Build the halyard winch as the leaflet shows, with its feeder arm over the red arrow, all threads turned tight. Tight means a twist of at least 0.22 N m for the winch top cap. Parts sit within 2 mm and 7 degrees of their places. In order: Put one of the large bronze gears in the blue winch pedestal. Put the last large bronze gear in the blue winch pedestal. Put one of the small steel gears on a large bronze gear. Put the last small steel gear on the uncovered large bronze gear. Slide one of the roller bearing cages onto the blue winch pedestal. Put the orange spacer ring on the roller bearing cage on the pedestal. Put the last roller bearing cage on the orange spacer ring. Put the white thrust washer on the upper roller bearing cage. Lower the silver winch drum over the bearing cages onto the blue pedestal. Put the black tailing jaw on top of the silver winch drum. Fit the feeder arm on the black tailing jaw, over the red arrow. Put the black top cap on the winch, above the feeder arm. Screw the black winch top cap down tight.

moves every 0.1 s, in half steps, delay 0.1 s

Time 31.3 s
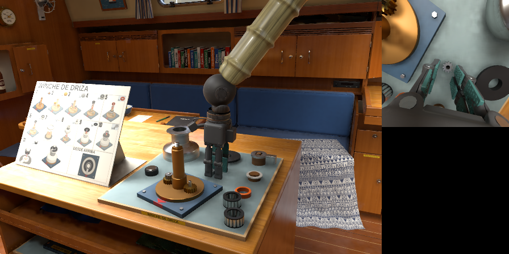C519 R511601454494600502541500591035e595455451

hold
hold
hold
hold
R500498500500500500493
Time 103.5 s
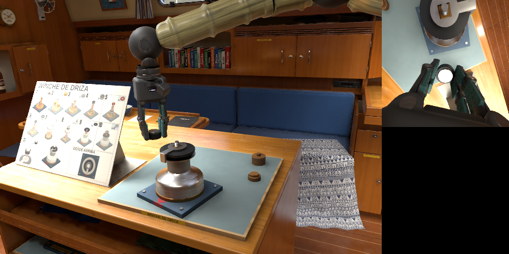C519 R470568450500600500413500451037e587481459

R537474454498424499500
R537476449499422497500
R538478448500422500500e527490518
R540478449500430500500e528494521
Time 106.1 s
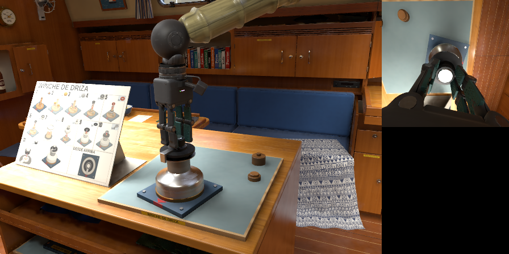C519 R486567430500600500425500434037e596473463

R500502500500606500500e494470477
R500502500500604500500
R500502500498604499500e491468473
R500502500501606498500
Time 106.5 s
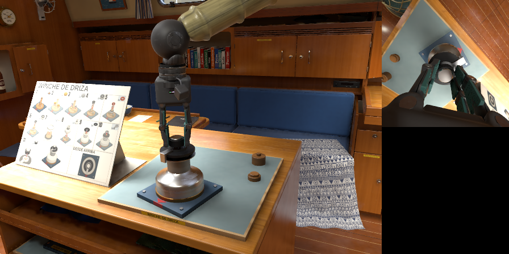C519 R486567430500600500400500508037e594466457

R500502500501606498500e490468468
R500502500501604498500
R500502500499604497500
R500502500499606497500e487468460
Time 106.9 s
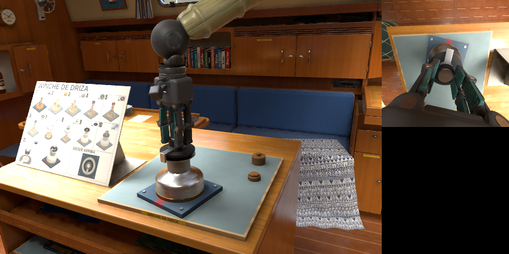C519 R486567430500600500436500577037e592458450

R500502500501604498500
R500502500500604500500
R500502500500606500500e485468450
R500502500499604497500
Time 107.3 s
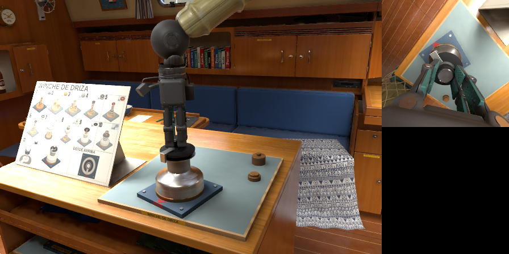C519 R486567430500600500521500598037e589448437

R500502500498604499500
R500502500500604500500e483472442
R500502500501604498500
R500502500501606498500
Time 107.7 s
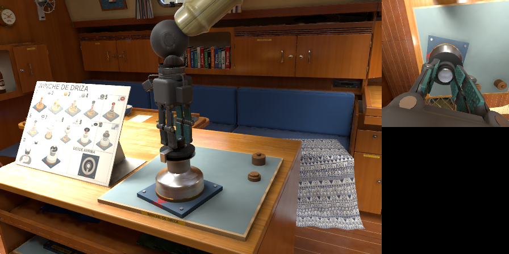C519 R486567430500600500579500562037e586444428

R500502500501606498500e478480433
R500502500501604498500
R500502500501604498500e477488430
R500502500502604496500
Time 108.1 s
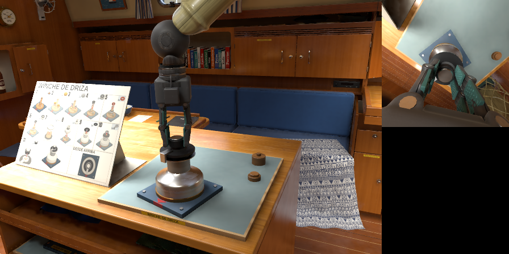C519 R486567430500600499599500486037e582439414

R500502500502600496500e476496429
R500502500501586498500
R500502500501566498500
R500502500501538498500
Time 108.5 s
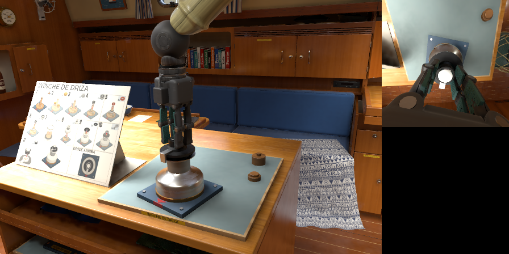C519 R486567430499600499564500423037e577437400

hold
hold
R500502500501500498512
hold
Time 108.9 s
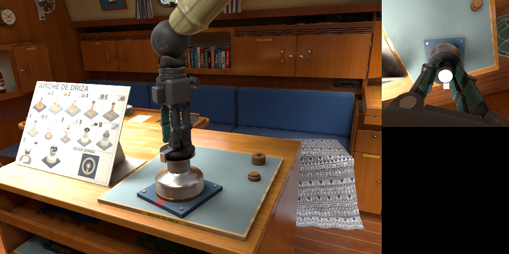C519 R486567430500600500550500413037e576438396

hold
hold
R500498500500494500500
R501498498500472500500
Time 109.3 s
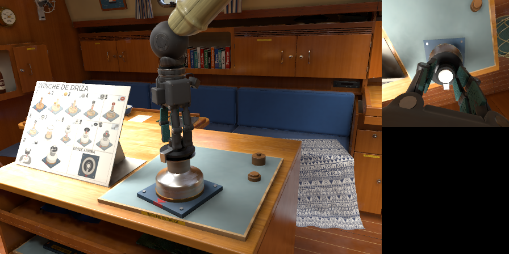C519 R486567430500600500550500413049e576438396

R501498498500446500500e514498543
R500500500500420500500
R499500502497404501500
R500498500497396501500
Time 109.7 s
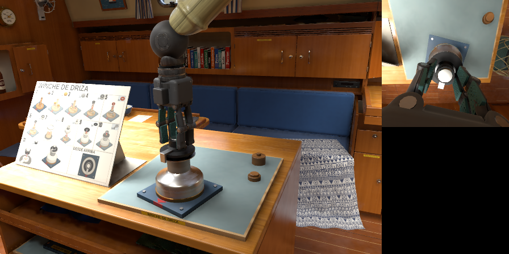C519 R486567430500600500584500446049e579438407

R500498500500394500500e523512573
R501500498500394500500
R500500500500396500500
R500500500499396502500
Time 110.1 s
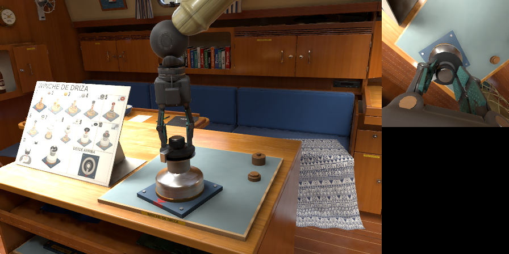C519 R486567430500600500599500514049e583440419

R501500498500394500500e521528569
R501500498500394500500
R499500502498396499500
R498500499498396499500
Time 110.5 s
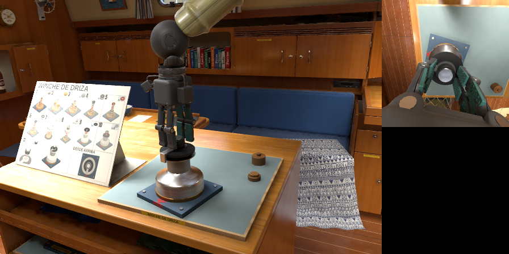C519 R486567430500600500558500581049e587446433

R499500497499396502500e516536556
R501500498499394502500
R502500501500394500500
R500500500500394500500e511538544
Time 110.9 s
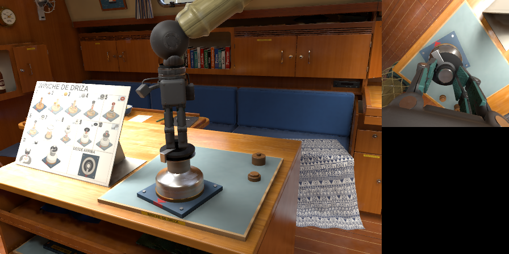C519 R486567430500600500482500598049e591453445

R499500497500396500500
R501500498500396500500e511538539
R501498498499394502500
R500500500499394502500
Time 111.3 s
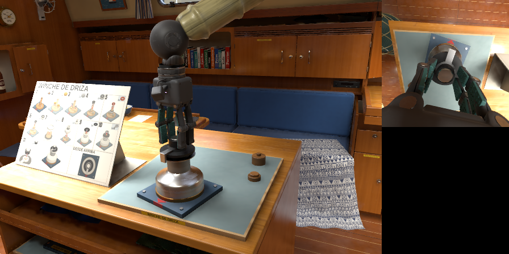C519 R486567430500600500411500546049e594463455

R501500498500398500500e506534528
R501500498500412500500
R500500500500432500500
R500500500500464500500
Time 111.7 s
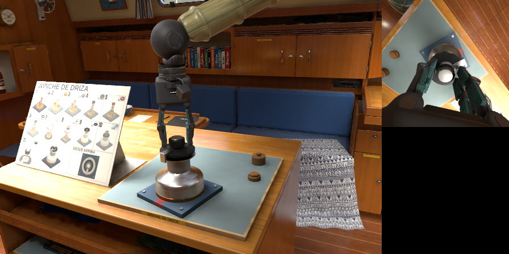C519 R486567430500600500401500483049e595468460

R499498497500488500500
hold
R500500500
hold
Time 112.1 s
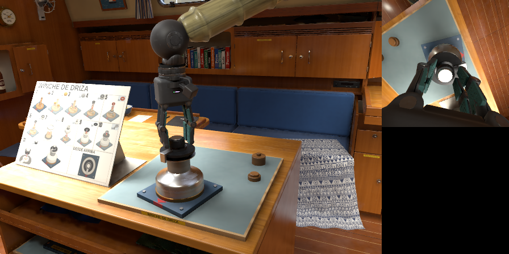C519 R486567430500600500406500467049e595470460

hold
hold
R500500500
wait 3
R501500498500500500478
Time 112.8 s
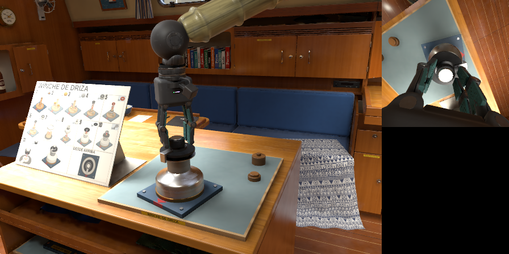C519 R486567430500600500406500467049e595470460

hold
R500500500
hold
R500500500500516500500e500500500
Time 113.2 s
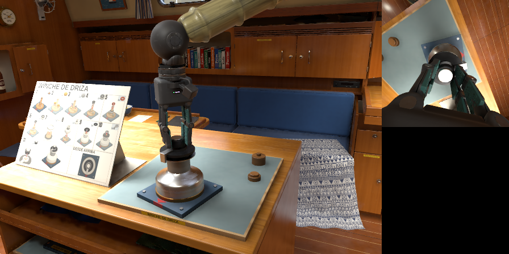C519 R486567430500600500406500467037e595470460

R500500500500540500500
R500500500500566500500
R500500500500590500500e495474479
R500500500500602500500
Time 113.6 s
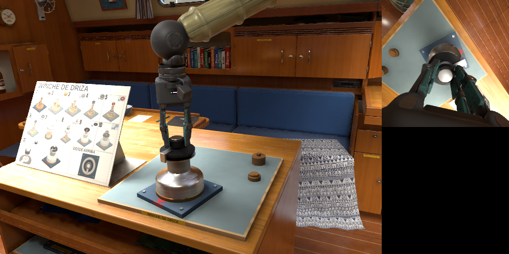C519 R486567430500600500400500504037e594466457

R500500500500606500500e491466469
R500500500501606498500
R500500500501606498500e490464463
R500502500501606498500
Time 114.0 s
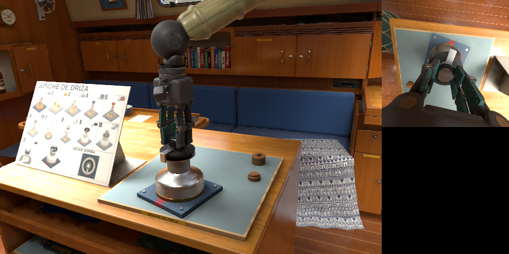C519 R486567430500600500426500568037e593460452

R499502502501606498500
R499502502501606498500e486468457
R499502502501606498500
R499502502498606499500
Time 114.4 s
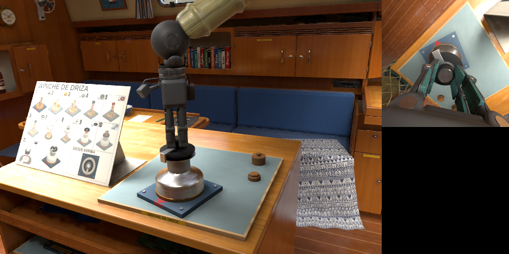C519 R486567430500600500498500600037e590452443

R499502502500606500500
R497502501501606498500e484472444
R499502502501606498500
R499502502500606500500
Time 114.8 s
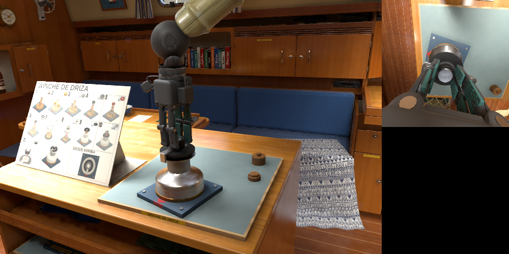C519 R486567430500600500578500563037e586443428

R499502502501606498500
R499502502501604498500e479482435
R499502502501604498500
R499502502501606498500
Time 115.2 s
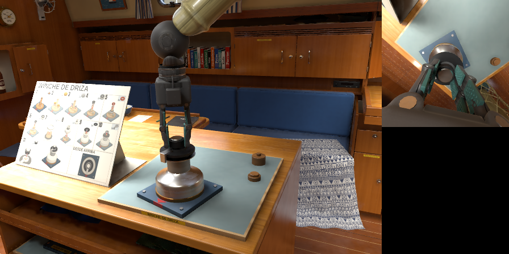C519 R486567430500600499600500497037e582440417

R500502500501606498500e477492427
R500502500502596496500
R500502500502578496500
R500502500501552498500
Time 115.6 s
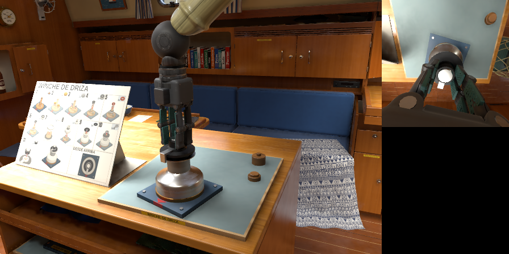C519 R486567430499600499564500423037e577438399

R500502500501524498500e493502487
hold
hold
hold
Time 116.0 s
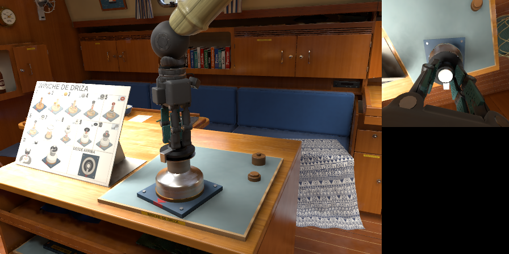C519 R486567430500600500550500413036e576437398

R499502502501500498512
hold
hold
hold
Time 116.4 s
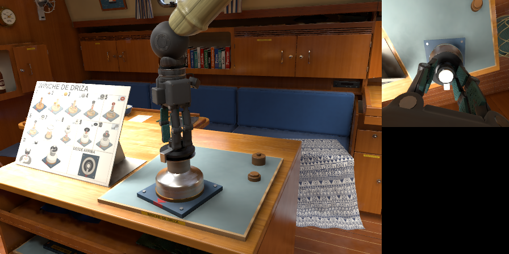C519 R485567430500600500549500413049e576438398

R501498498500484500500
R501498498500458500500
R500500500500432500500
R500500500500410500500
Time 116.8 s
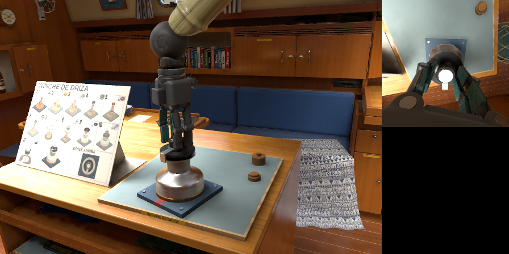C519 R486567430500600500567500426049e578438403

R500500500498400499500e525508574
R501498498497396501500
R500500500499394502500
R500500500500394500500e521520569
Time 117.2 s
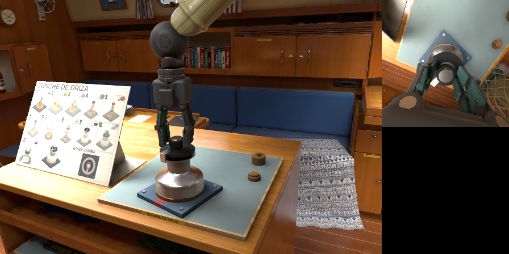C519 R485567430500600500599500483049e581439414

R499500497500396500500
R500500500500396500500
R502500501500394500500e519528564
R500498500498394499500
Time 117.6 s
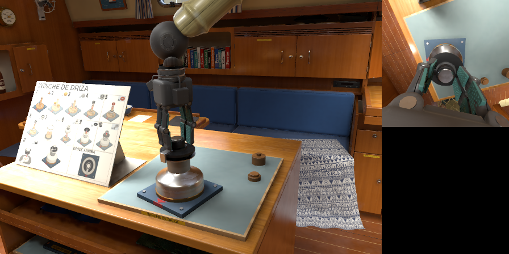C519 R486567430500600500574500568049e587446432

R500500500498396499500
R498502499499396502500e516534556
R500500496499394502500
R503500499500394500500e514536548
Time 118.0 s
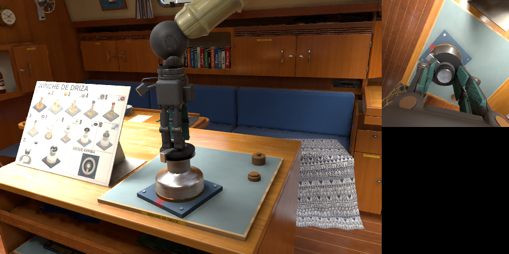C519 R485568430500600500502500600049e590453444

R500500500500396500500
R500500500500396500500e512538542
R501500498500394500500
R501500498499394502500
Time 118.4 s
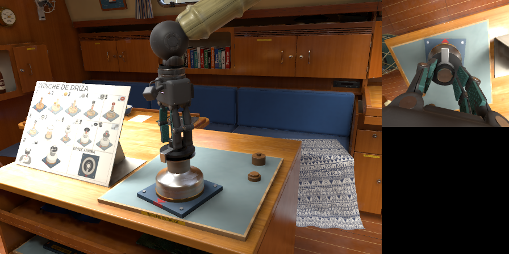C519 R486567430500600500437500578049e592459451

R501500498499396502500e509538534
R501500498500396500500
R500500500500404500500
R498498499500420500500e503526520
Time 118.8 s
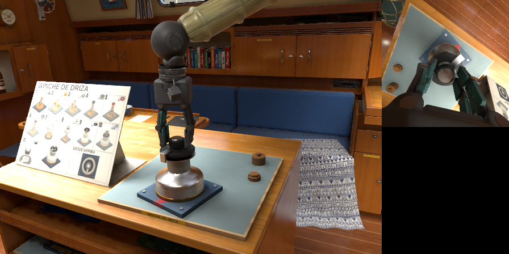C519 R486568430500600500400500499049e595468459

R501500498500448500500
R500500500500478500500
hold
hold
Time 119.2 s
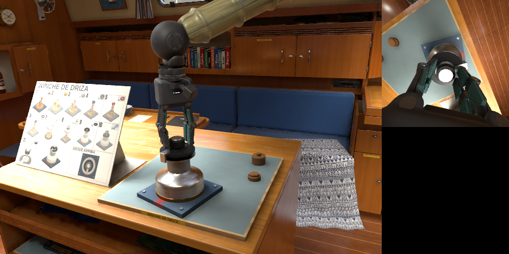C519 R486567430500600500406500467049e595471461

R501500498
hold
R500500500500500500478
hold
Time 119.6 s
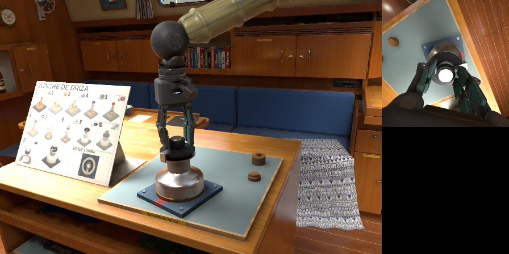C519 R486567430500600500405500467047e595471461

hold
hold
R501500498500504500500
R501500498500526500500
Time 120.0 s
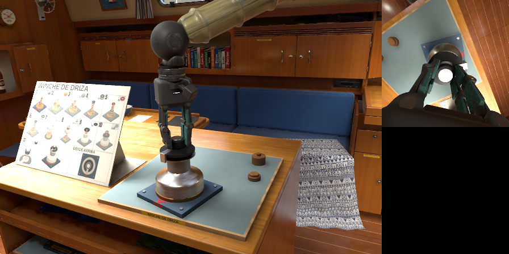C519 R486567430500600500405500468036e595470461

R501500498500554500500e498486490
R501500498500580500500
R501500498500598500500e494470477
R499500497501604498500
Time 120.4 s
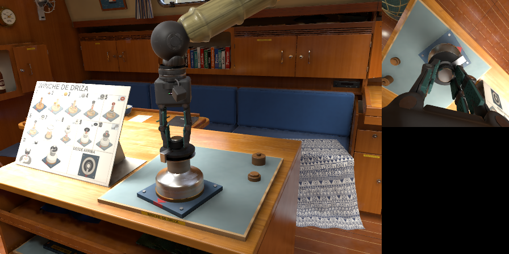C519 R486568430500600500401500514036e594467459

R499500497500606500500
R498500499500606500500e491466466
R498500499501606498500
R498500499501606498500e489466461
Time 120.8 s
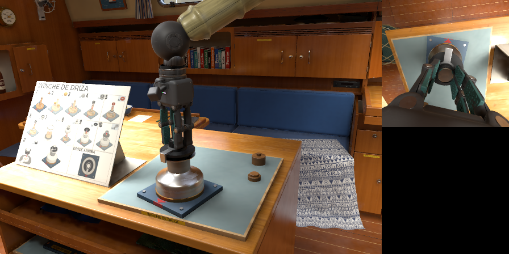C519 R486568430500600500450500587036e592457449

R498500499500606500500
R497500501500604500500
R497500501500606500500e484468452
R497500501500606500500
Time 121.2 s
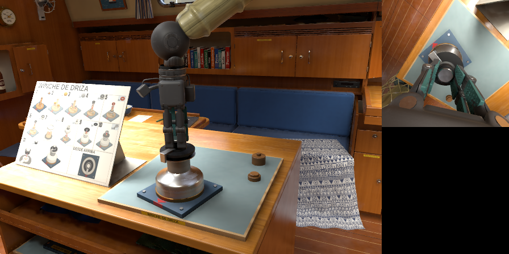C519 R486568430500600500528500596036e589450440

R497500501500606500500
R497500501501606498500e481472441
R497500501501606498500
R497500501503606499500
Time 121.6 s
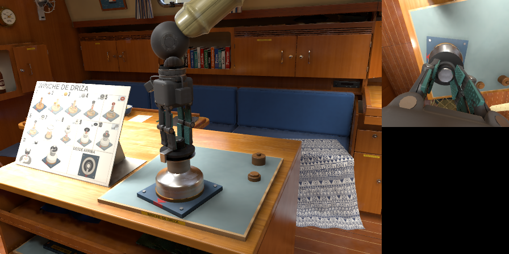C519 R486568430500600499584500554036e586445431

R499500502503606499500e478478433
R499500502503604499500
R499500502501604498500
R499500502502606496500e475488426
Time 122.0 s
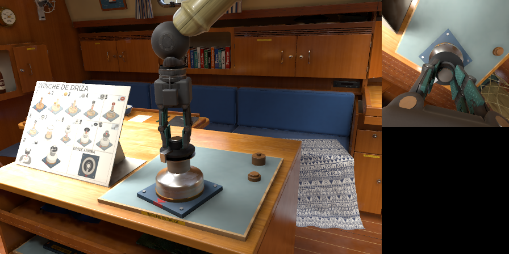C519 R486568430499600499597500478036e582440417

R499502502502604496500
R499502502502588496500
R502500501501566498500
R502500501501538498500
